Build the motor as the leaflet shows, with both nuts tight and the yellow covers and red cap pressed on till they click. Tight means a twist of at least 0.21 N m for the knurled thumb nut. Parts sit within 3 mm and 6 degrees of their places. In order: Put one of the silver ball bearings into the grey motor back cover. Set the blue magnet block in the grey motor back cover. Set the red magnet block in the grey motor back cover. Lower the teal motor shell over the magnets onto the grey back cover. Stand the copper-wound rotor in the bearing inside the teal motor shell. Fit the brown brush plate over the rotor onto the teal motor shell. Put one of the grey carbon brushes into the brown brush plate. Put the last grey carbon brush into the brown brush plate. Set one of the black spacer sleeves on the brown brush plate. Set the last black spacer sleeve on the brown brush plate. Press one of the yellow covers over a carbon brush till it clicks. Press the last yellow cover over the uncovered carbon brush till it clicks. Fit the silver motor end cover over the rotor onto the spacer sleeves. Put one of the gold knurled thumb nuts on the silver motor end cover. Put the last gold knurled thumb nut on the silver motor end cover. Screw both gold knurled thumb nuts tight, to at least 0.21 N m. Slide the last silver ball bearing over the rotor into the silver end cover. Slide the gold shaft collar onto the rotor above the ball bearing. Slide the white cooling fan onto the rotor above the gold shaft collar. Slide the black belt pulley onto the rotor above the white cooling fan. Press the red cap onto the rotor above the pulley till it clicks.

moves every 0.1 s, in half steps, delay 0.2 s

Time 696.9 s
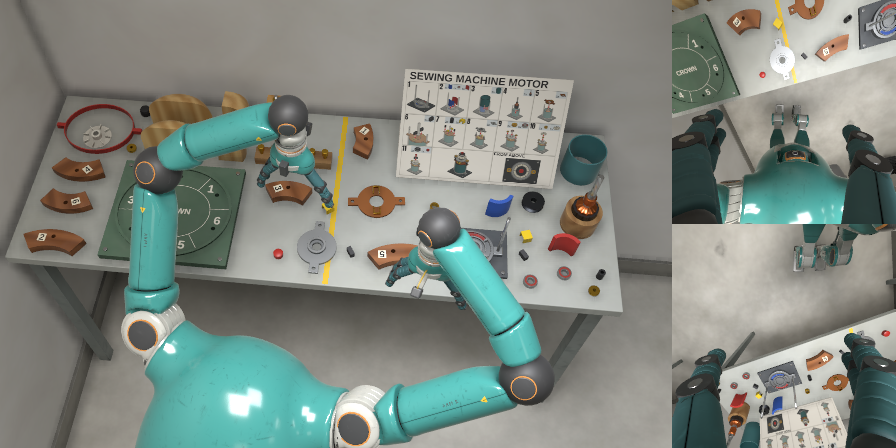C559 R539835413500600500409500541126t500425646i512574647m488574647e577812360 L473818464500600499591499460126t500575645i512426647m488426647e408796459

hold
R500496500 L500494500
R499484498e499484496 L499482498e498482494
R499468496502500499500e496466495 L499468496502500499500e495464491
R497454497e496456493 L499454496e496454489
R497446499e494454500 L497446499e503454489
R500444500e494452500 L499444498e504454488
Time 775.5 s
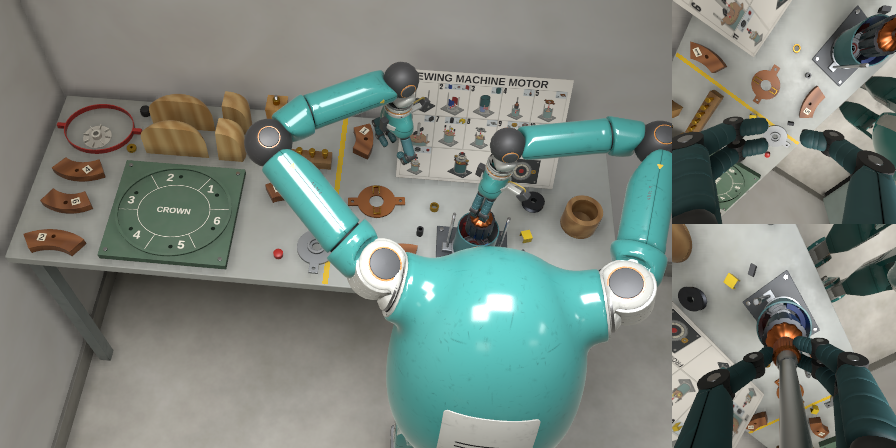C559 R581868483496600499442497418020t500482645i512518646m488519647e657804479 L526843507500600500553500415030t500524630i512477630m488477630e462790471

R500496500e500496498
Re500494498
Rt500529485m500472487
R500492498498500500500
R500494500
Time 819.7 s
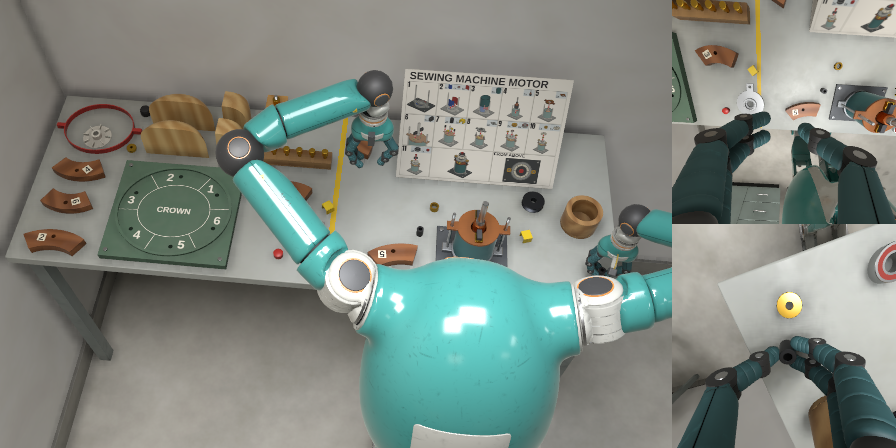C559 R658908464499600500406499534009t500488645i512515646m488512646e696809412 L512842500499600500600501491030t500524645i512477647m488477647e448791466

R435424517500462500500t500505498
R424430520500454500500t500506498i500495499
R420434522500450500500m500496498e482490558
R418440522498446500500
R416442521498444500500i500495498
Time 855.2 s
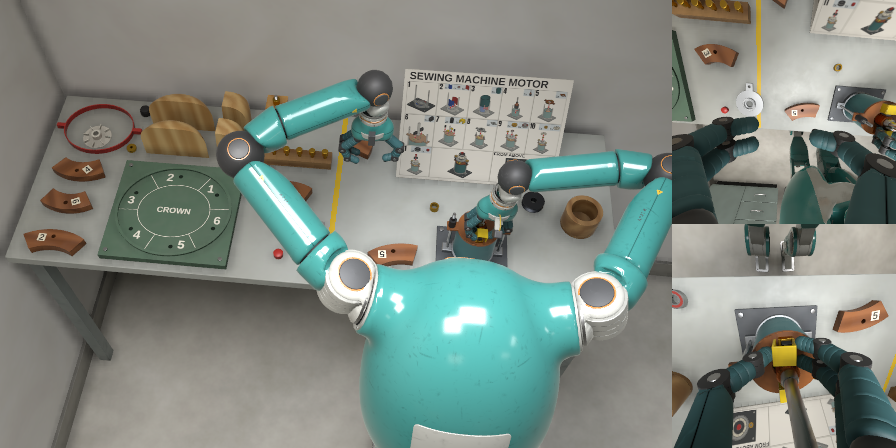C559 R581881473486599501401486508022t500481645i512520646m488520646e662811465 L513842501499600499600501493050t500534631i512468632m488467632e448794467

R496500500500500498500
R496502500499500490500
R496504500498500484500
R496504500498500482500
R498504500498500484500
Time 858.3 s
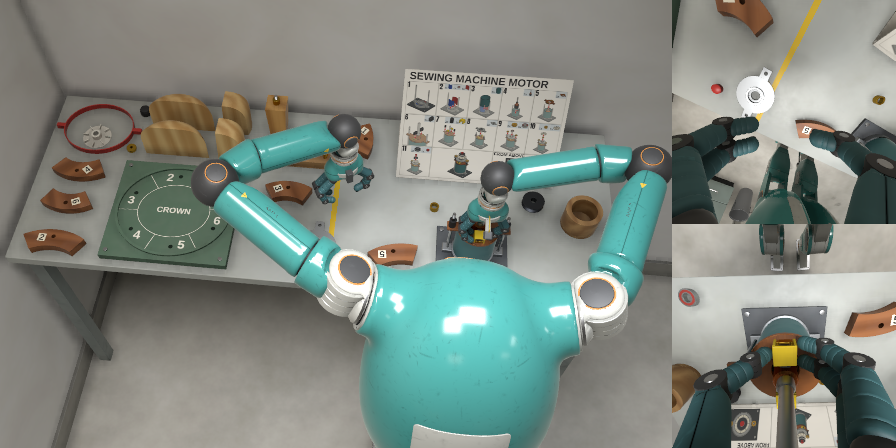C559 R579883474500600500400500507028t500478645i512523646m488522646e653810470 L496871494499600500592501539050t500534631i512468632m488467632e435802456

R500464500m500501500e503472494 L454590481502460500500
R500450500t500498500m500501500e503468492 L456590482502462500500
R500430500e505460489 L462588484500470500500
R502410502t500498500i500502500m500502500e507452485 L473578489500478500500
R515410507498500500500e518452476 L485560493500488500500
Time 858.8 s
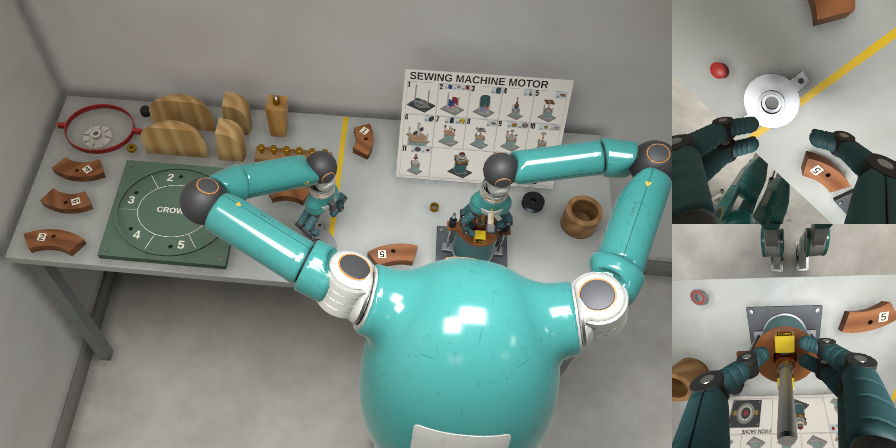C559 R580873473500600500400500507033t500475645i512524646m488524646e653805469 L483896489499600500570501571050t500534631i512468632m488467632e430807449

R536420514m500502500 L496538500
R561436524 L500518500
R582452534 L502506500
R592464539
R597472540
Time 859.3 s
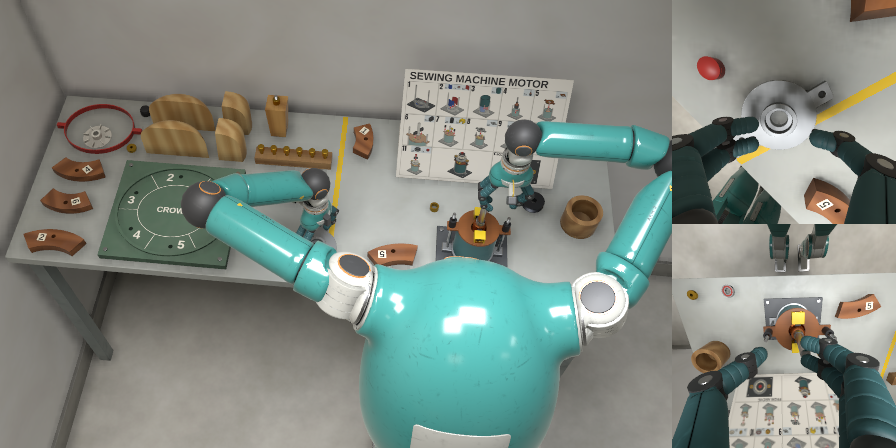C559 R589852478499600500400499507036t500473645i512526646m488526646e660794461 L480908488499600500565501576050t500534631i512468632m488467632e429812450

R599478540 L500500500
R599482540
R599486540e540500454
R599488540
R592488539
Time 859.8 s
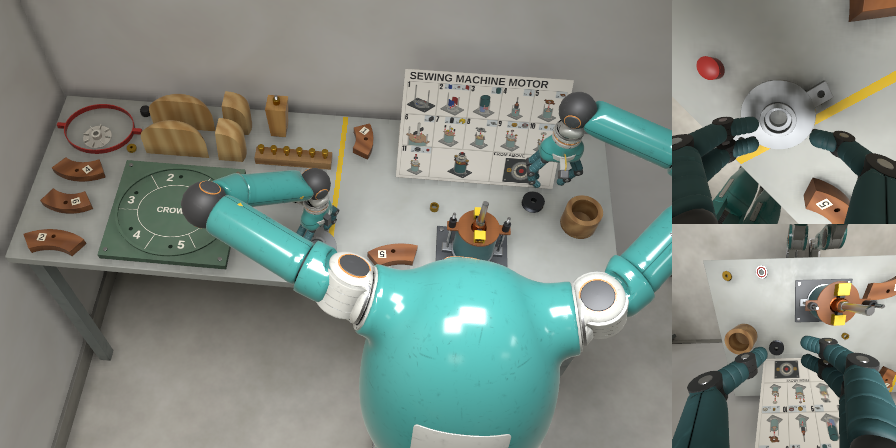C559 R616845488499600499400499507037t500473645i512526646m488527646e676795447 L480908488499600500565501576050t500534631i512468632m488467632e429812450

R584490536
R563496526
R540498516
R519498508
hold
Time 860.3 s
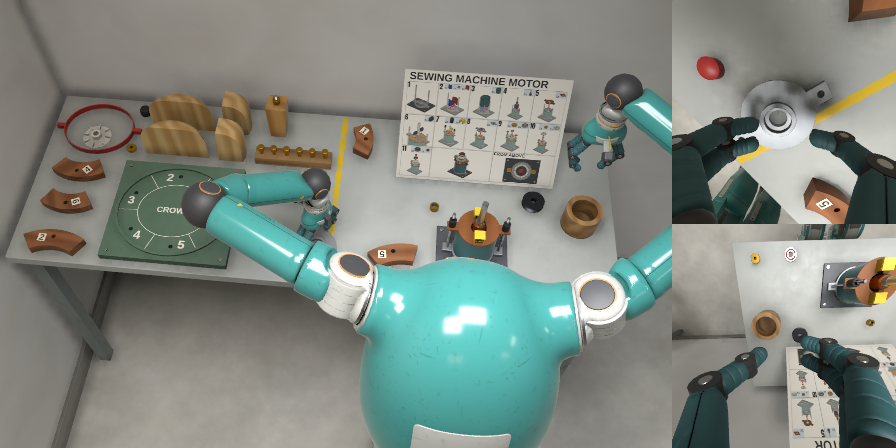C559 R639843497499600499400499507037t500473645i512526646m488527646e683797439 L480908488499600500565501576050t500534631i512468632m488467632e429812450

R500500500
hold
L500502500
L495510494500498500500
L493520491
L495528492
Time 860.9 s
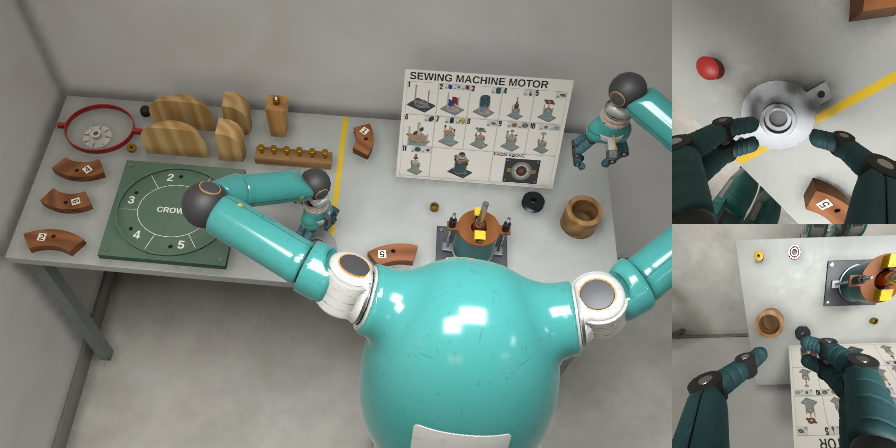C559 R639843497500600500400500508037t500473645i512526646m488527646e683797438 L480908488499600500565501576050t500534631i512468632m488467632e429812450

L500534496
L500530498
L500524498500498498500
L500514500
L500506500500500500500
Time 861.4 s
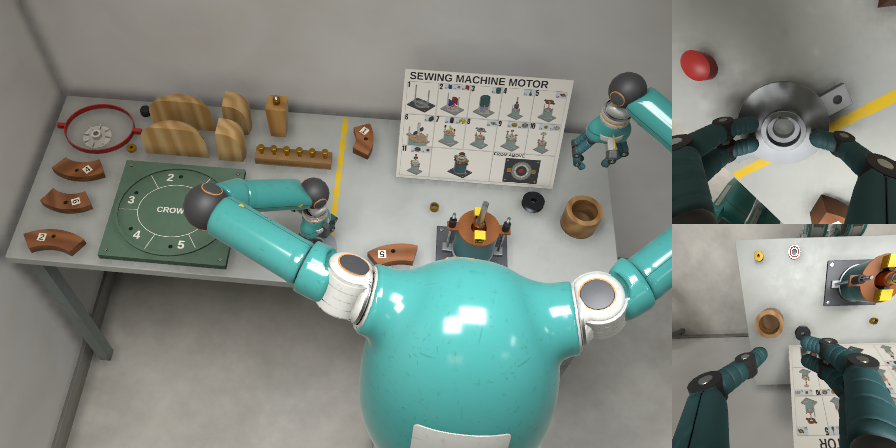C559 R639843497500600500400500508037t500473645i512526646m488527646e683797438 L479916487499600500564500577050t500534631i512468632m488467632e429816451

hold
Li500499501
Lt500496498i500504499m500505499
Lt500495499i500505499
Lm500505499
L498500500t500497500i500505500m500505500
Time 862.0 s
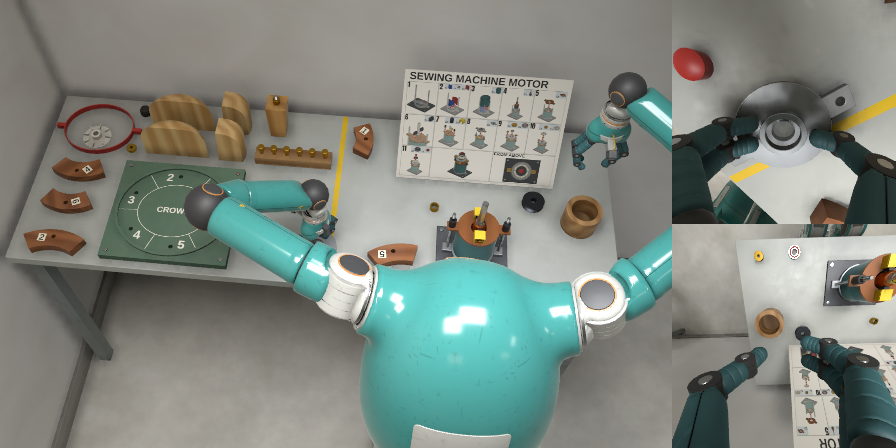C559 R639843497500600500400500508037t500473645i512526646m488527646e683797439 L479917487499600500564500577049t500533630i512468631m488468631e430817451

Li500501500m500501500
L500500500t500490497i500506498m500506498
L500502500t500482492i500512495m500512495
Lt500478489i500517493m500517493
L500504500i500517493m500517493
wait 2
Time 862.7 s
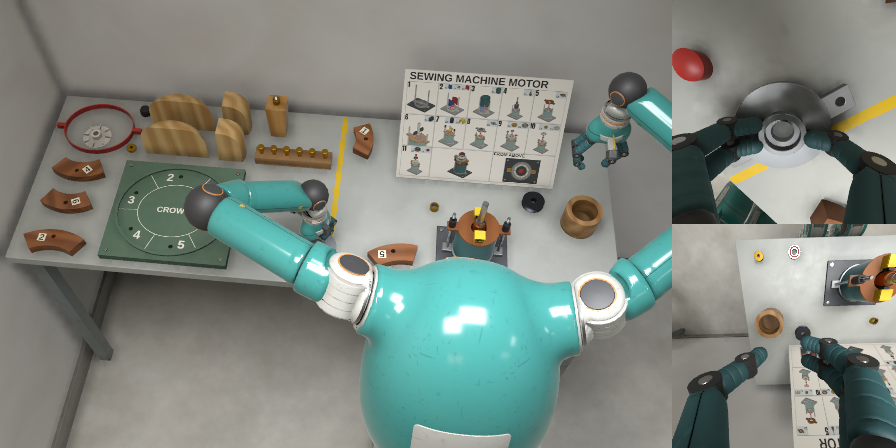C559 R639843497500600500400500508037t500473645i512526646m488527646e683797438 L479917487499600500564500577039t500528629i512471630m488472630e430817451

hold
L500502500
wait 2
L500494500
L500486500
L500478500
L500474500
L502464500500502500500
